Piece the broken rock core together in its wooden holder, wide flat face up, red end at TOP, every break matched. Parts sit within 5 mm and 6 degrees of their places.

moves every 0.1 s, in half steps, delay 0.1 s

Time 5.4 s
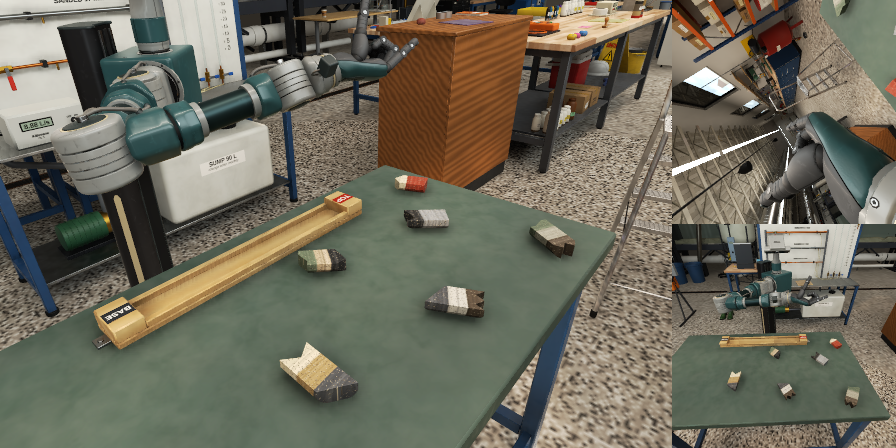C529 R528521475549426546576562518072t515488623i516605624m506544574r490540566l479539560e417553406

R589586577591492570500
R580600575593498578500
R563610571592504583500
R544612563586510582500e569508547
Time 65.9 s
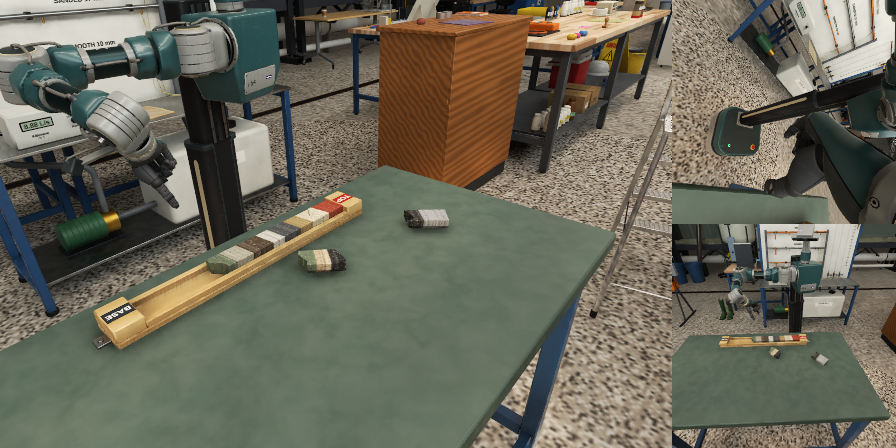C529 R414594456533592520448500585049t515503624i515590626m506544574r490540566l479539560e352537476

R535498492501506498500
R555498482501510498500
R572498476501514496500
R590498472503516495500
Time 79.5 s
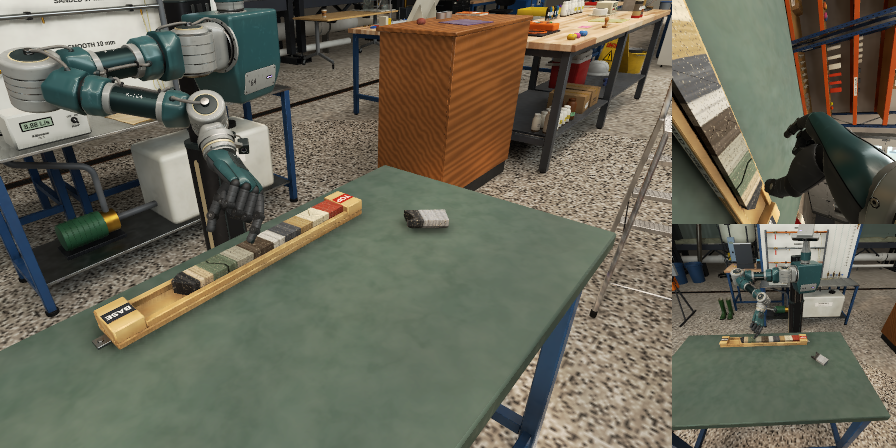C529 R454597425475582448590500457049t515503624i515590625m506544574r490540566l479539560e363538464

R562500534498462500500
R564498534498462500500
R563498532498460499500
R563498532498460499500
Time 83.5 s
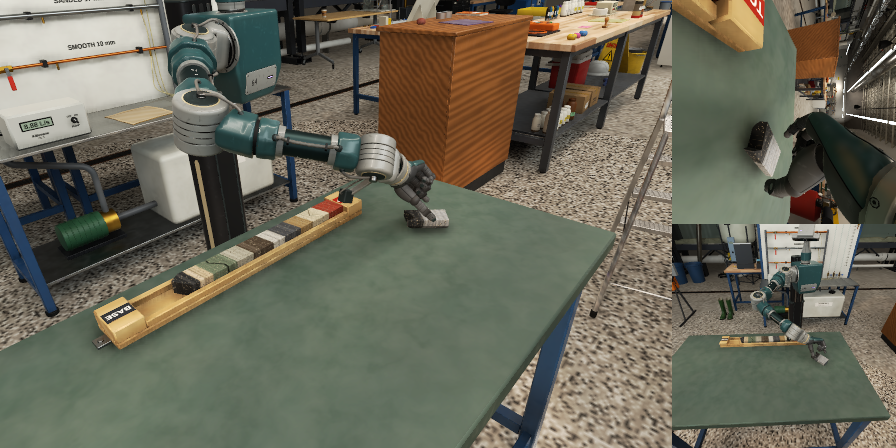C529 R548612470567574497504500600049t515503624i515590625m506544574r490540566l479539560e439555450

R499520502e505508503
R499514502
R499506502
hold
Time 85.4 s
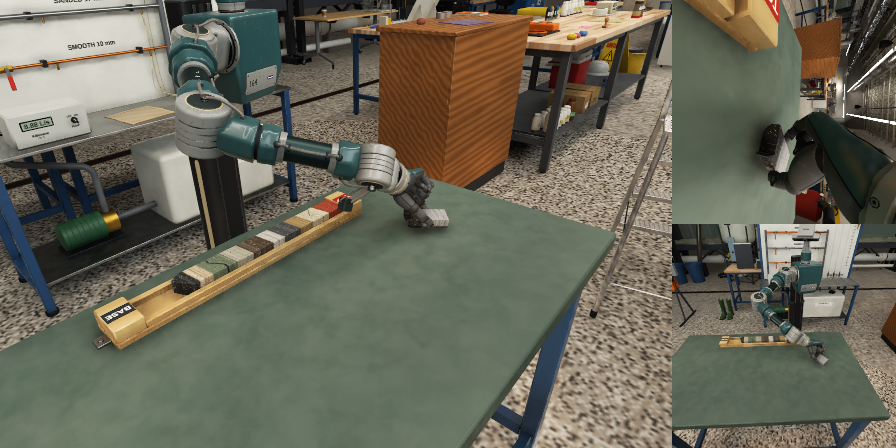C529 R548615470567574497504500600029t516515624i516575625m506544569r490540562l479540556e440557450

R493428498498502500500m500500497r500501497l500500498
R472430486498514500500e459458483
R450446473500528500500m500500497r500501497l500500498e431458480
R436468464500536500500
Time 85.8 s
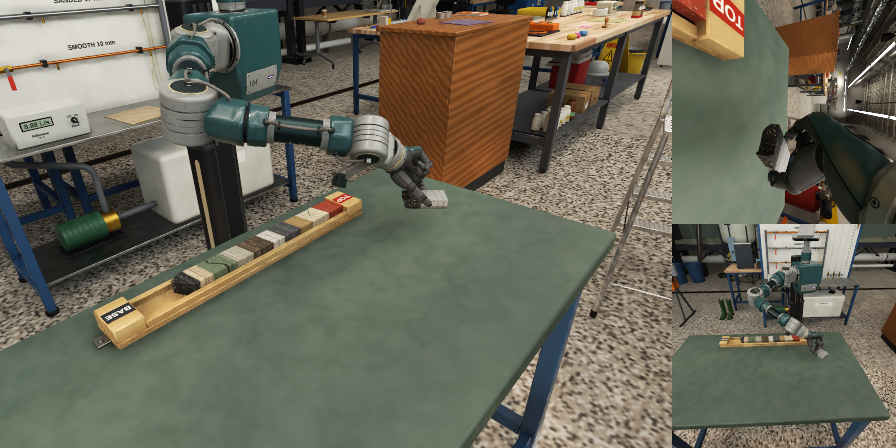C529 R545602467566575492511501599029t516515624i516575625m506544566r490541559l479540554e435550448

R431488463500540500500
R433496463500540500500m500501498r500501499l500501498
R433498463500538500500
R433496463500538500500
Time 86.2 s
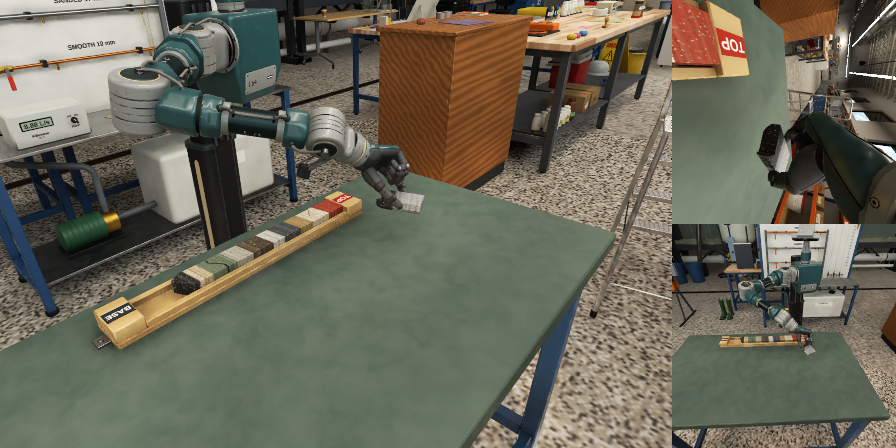C529 R529600457561575472541500591030t516515624i516575625m506545563r490542557l478541551e413543445

R433498463498540500500r499501499
R433496463498540500500
R434498465500538500500
R434498465500538500500
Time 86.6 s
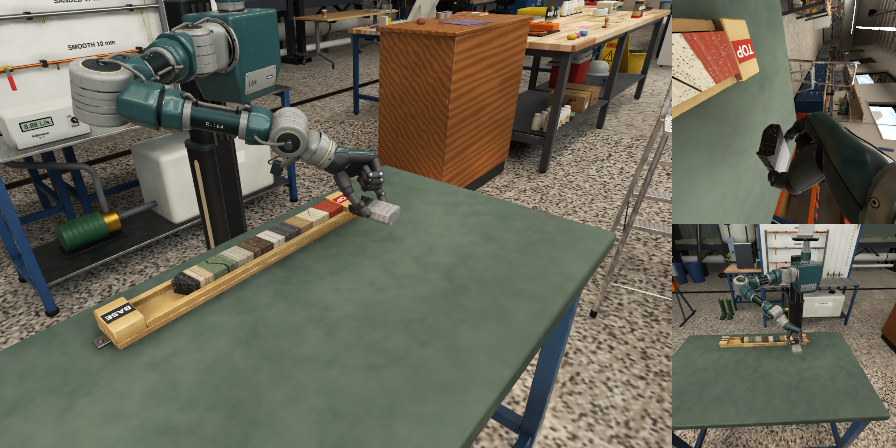C529 R516599449552574458563501578030t516515624i516575625m506545563r490543556l478542551e401540447

R435496462500540500500
R435498462500540500500
R435498462500540500500
R435498462498540500500
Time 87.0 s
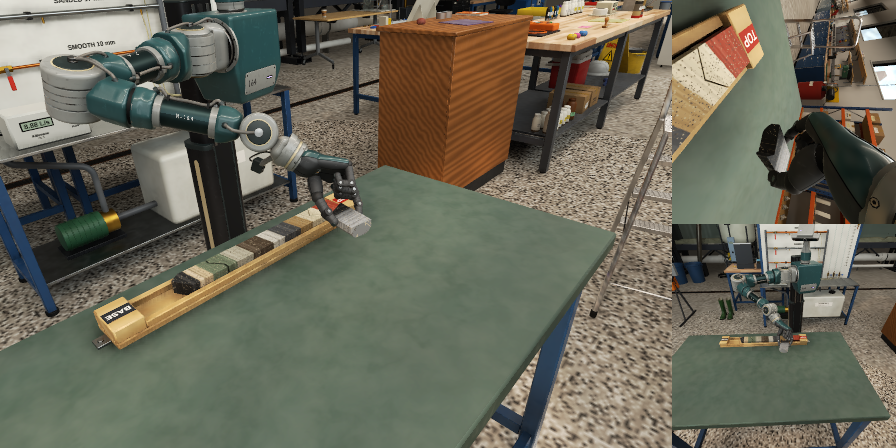C529 R502600440538575445582500558030t516515624i516575625m506545563r490543556l478542551e388539450

R435496460498540500500
R435498460500540500500
R437498460500540500500
R437498460498540500500
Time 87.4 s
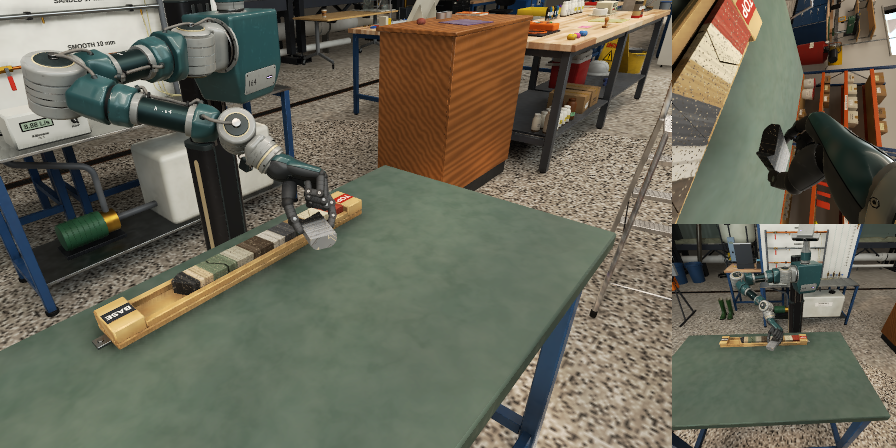C529 R488600431521575437595500532030t516515624i516575625m506545563r490543556l478542551e378538455

R437498460498540500500
R435498460500540500500
R435498460500538500500
R436496458498538500500
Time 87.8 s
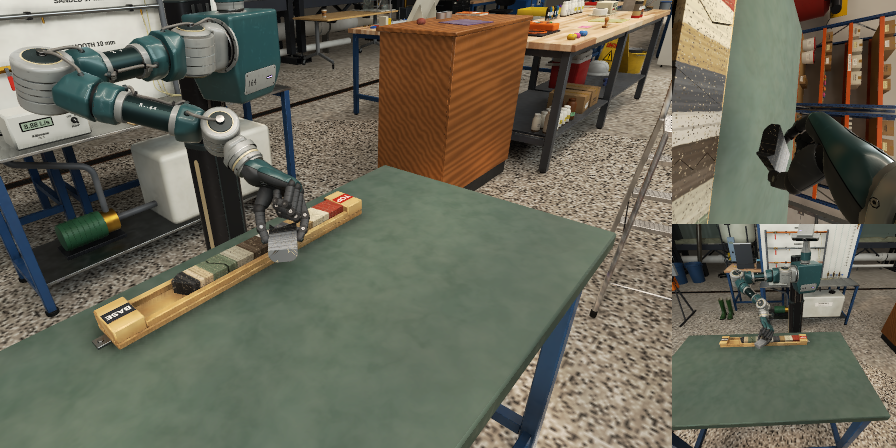C529 R473600422502575433600500503030t516515624i516575625m506545563r490543556l478542551e371537458

R436496458498540500500
R437498460500540500500
R434498458500540500500
R436496458499540502500
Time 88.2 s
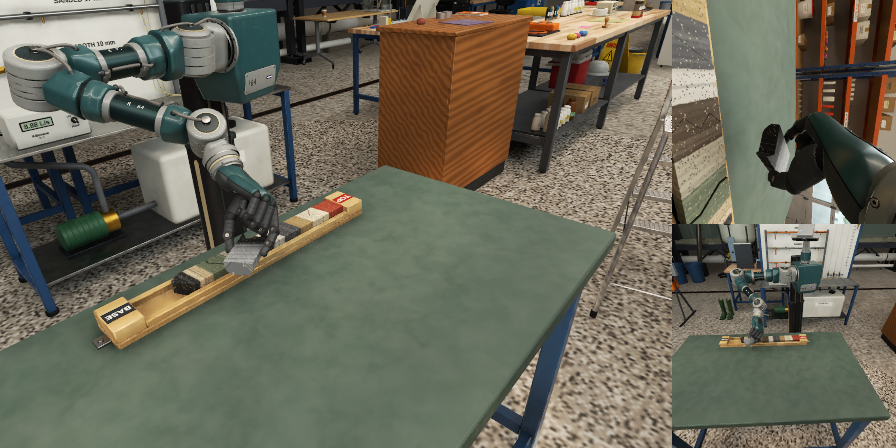C529 R458600411481575436596500472030t516515624i516575625m506545563r490543556l478542551e366536462

R436496458499540502500
R436498458500538500500
R436498458500538500500
R443496462498534500500
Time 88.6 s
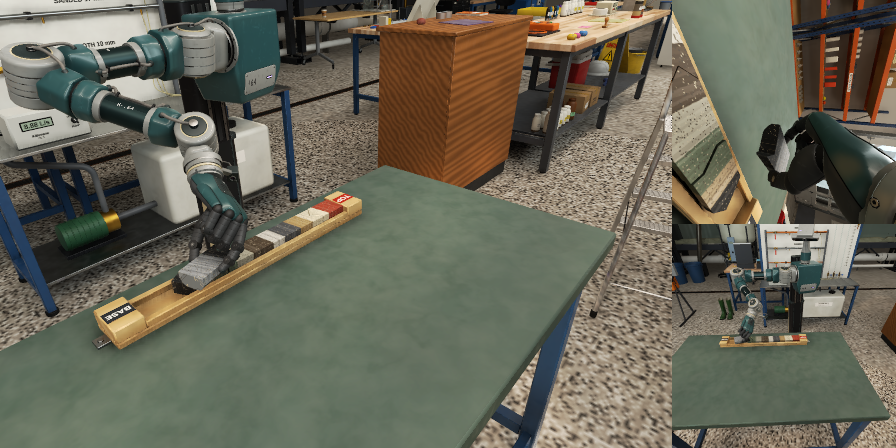C529 R445600403466575443586500449030t516515624i516575625m506545563r490543556l478542551e365536463

R451496469498530500500
R463498476498524500500
R473498484500516500500
R488498493500508500500
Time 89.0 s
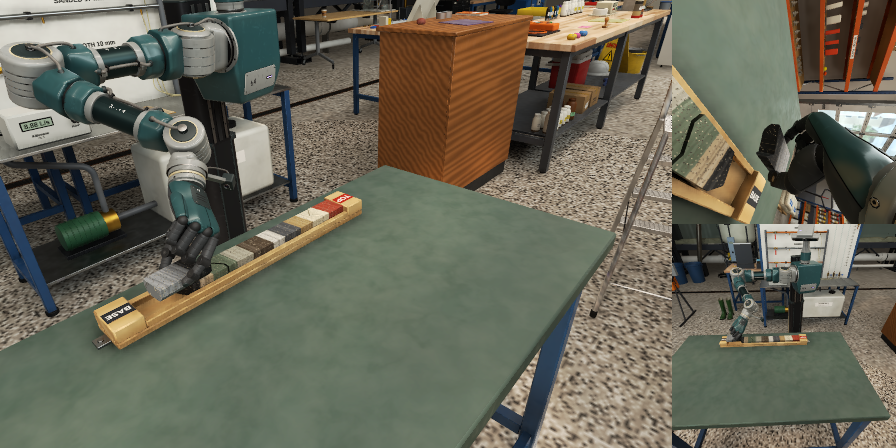C529 R435600397455574451574500433030t516515624i516575625m506545563r490543556l478542551e365535463

hold
hold
hold
hold
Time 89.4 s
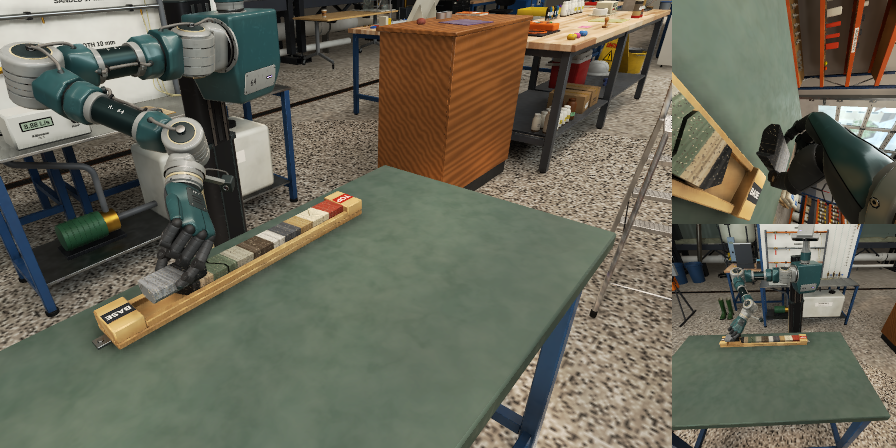C529 R434600396454575452573500431030t516515624i516575625m506545563r490543556l478542551e365535463

R488504511495500505500
R476512518492500508500
R465518525488502511500
R461520528486502512500
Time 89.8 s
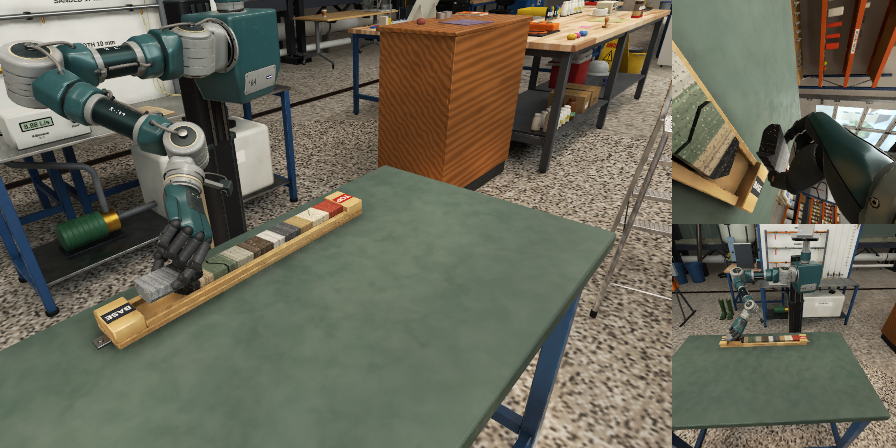C529 R431602398451571449572500431030t516515624i516575625m506545563r490543556l478542551e364535464

R465520527487502513500
R472518521488500511500
R485520514492500508500
R494520510
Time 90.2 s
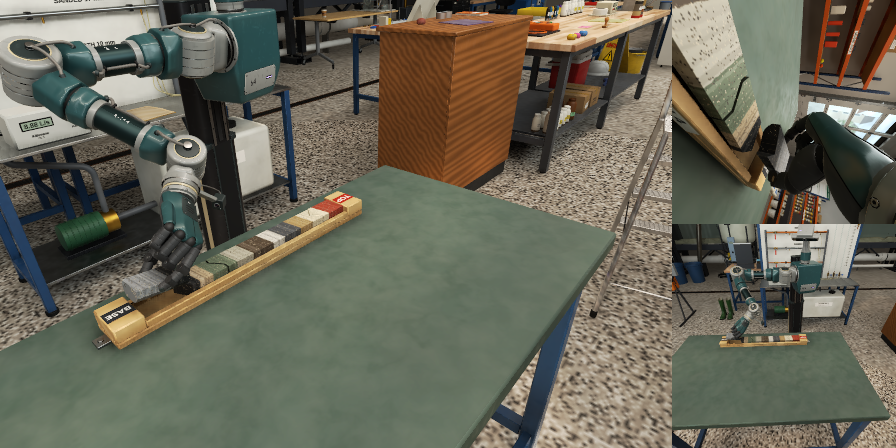C529 R424606402445562444572500430030t516515624i516575625m506545563r490543556l478542551e363534465

R504514507499500502500
R506506509
R507500511
R507500511
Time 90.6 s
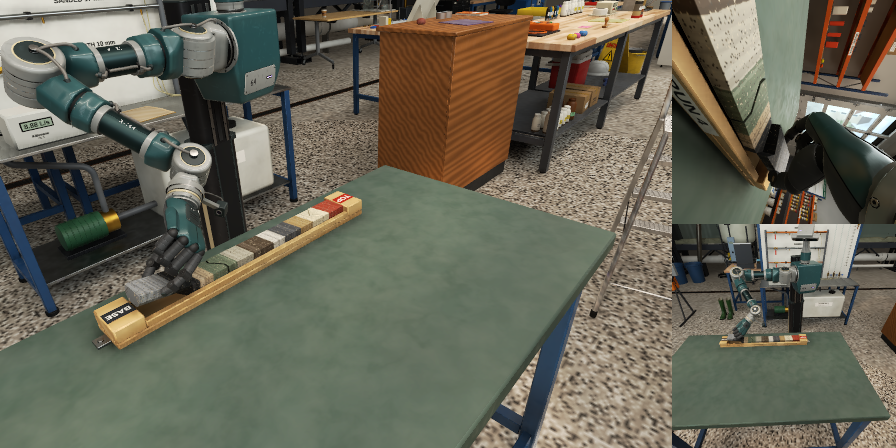C529 R425609403444560443572501430030t516515624i516575625m506545563r490543556l478542551e365534463

R504502507501500498500
R501502504
R498502500505500495500
R498504500508500492500
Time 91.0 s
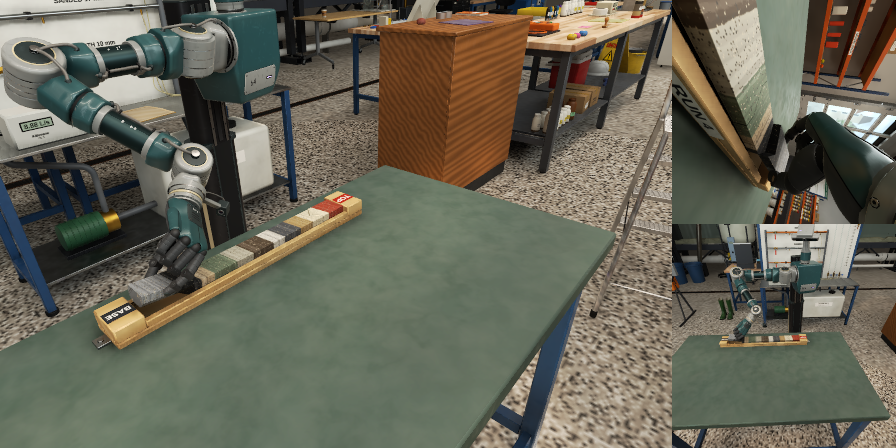C529 R425610404445562444572501430030t516515624i516575625m506545563r490543556l478542551e365534463

R498504500510500489500
R496506499510500489500
R496506499508500492500
R498508499508500492500
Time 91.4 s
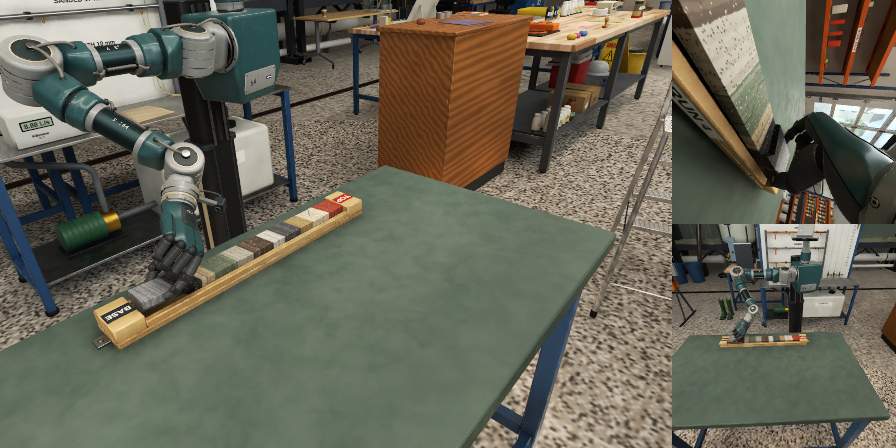C529 R425612403449569448572500430030t516515624i516575625m506545563r490543556l478542551e363534465

R498508500507500494500
R498508500503500495500
R499506502501500498500
R501504504
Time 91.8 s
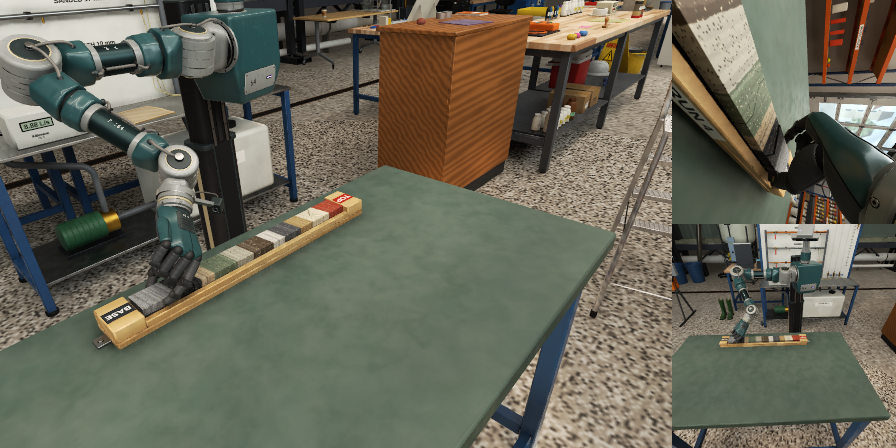C529 R424614403452573451572500430030t516515624i516575625m506545563r490543556l478542551e362534465

R501502504
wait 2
Rt501511499i501489499
R500498502t500504500i500496500
Rt500499500i500501500
Rt500499500i500501500
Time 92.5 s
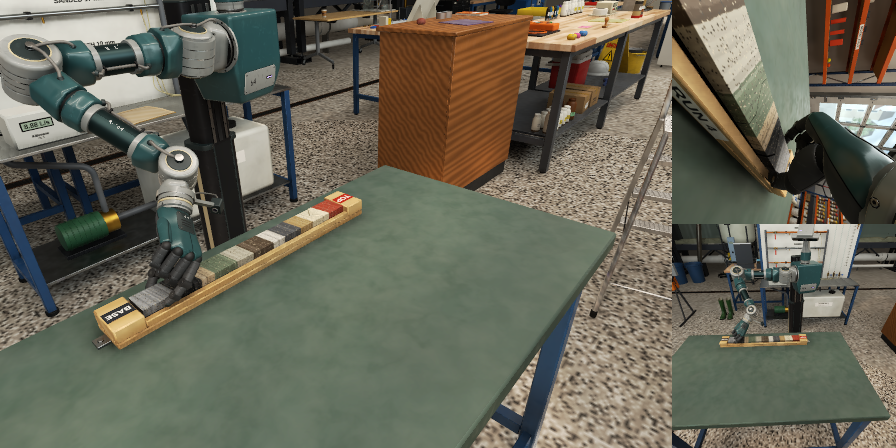C529 R424614403452573451572500430032t515513625i515576625m506545563r490543556l478542551e362534465

Rt500499500i500502500
Rt500498500i500503500
Rt500495500i500506500m500500502r500499501l500499501
Rt500490500i500511500m500499506r501497503
Ri500511500m500498507r500498506l500499504
R502498500t500495500m500499507l501499504
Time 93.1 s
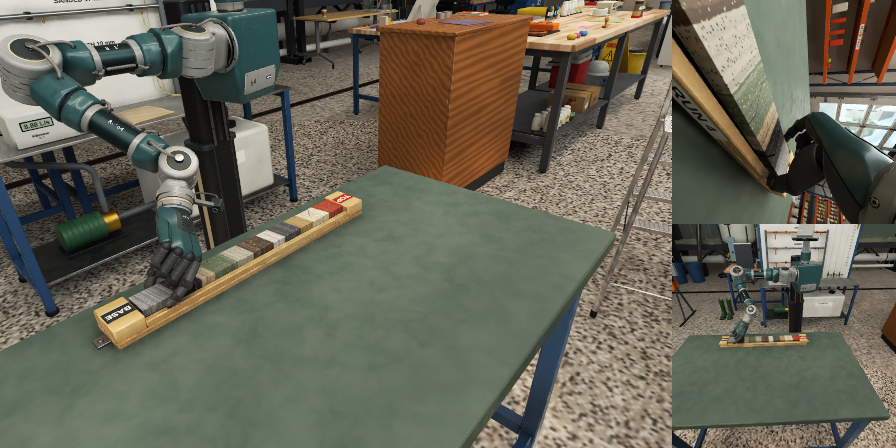C529 R424614403452573451572500430040t515508625i515583625m506544565r490541557l478541551e362534465

Rm500500506r500500503l501499506
Rr500500502
Rr500500502l501499504
Rm500500501r500500502l500500502
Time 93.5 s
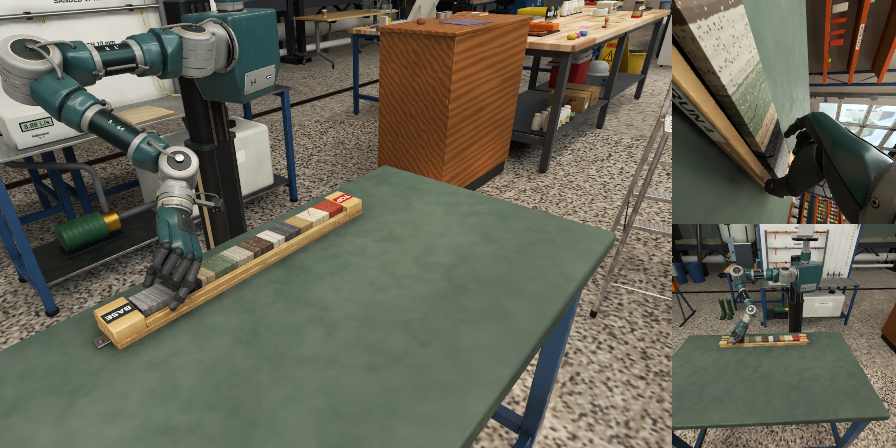C529 R425614403452573451572500430049t515503625i515590625m506543573r490540562l478539557e363534465

R499490504t500494500i500506500r500500502
R499474504t500489499i500509500r500500502l500500501
R499454504t500485498i500512499r500500502e481498517
R500436508i500510498e477496522
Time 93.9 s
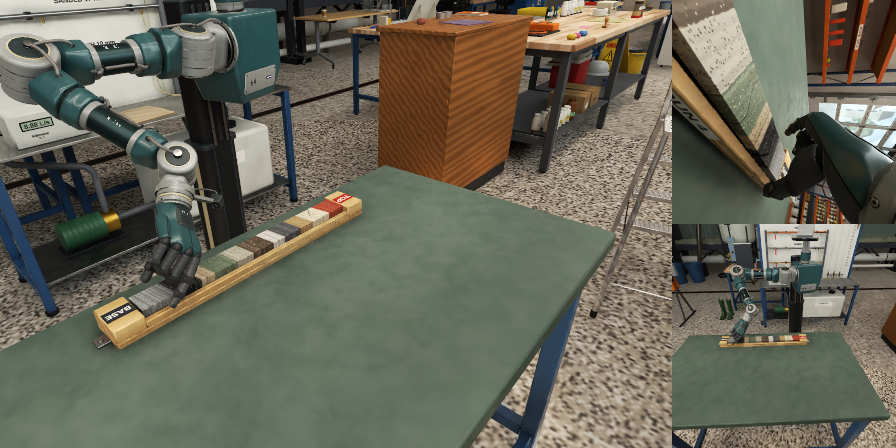C529 R425609403452573451572500430063t515494624i515599625m506543574r490540565l478539560e360533467

R499428515t500494499e472496527
R499430521
R499440523
R501448520
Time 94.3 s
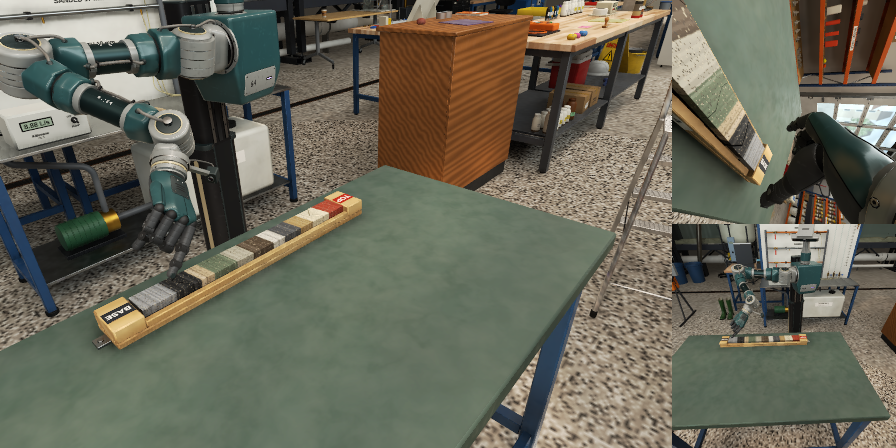C529 R424597406453573451572500430072t515487623i515605624m506543574r490540566l478539560e356532471

R500462518
R499472513
R500484508
hold
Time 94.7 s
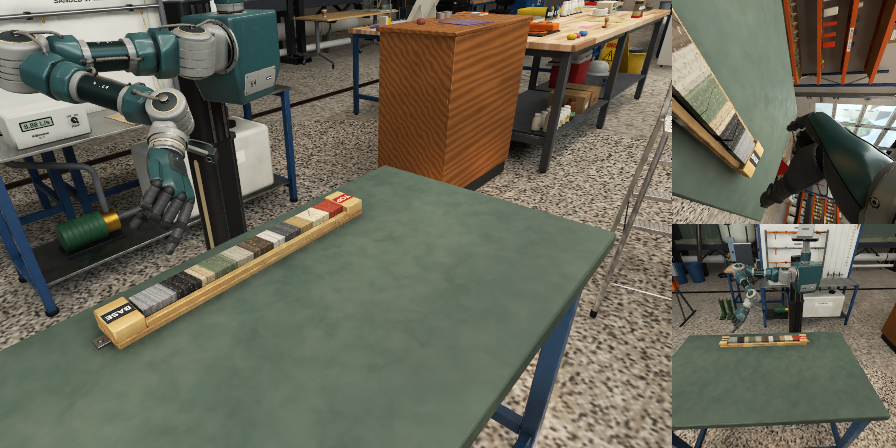C529 R424590409453573451572500430072t515488623i515606623m506543574r490540566l478539560e353531474

hold
hold
hold
R501498504
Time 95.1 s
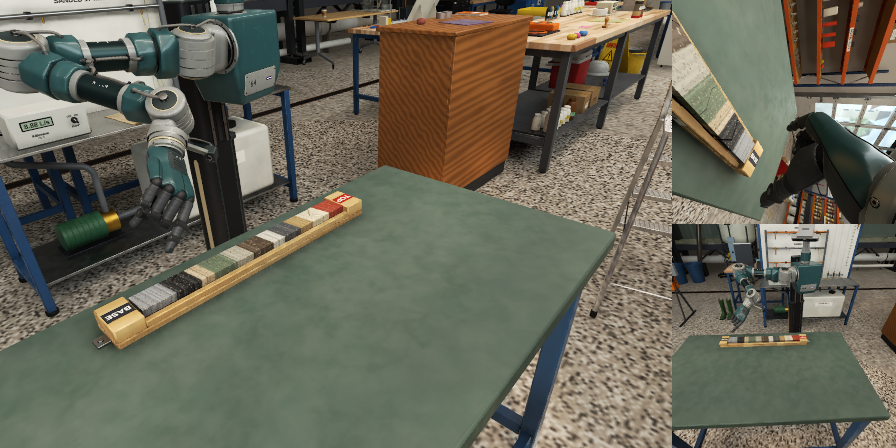C529 R424589409452573451572500430072t515488623i515606623m506543574r490540566l478539560e353531474

hold
hold
hold
hold
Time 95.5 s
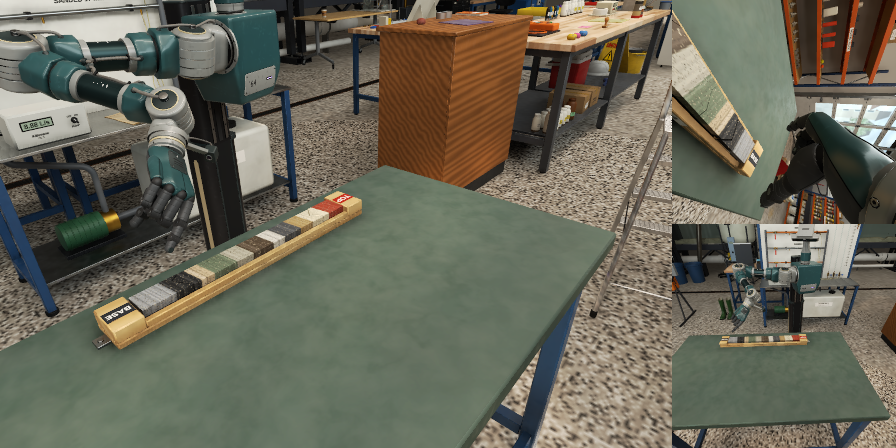C529 R424589409452573451572500430072t515488623i515606623m506543574r490540566l478539560e353531474

done
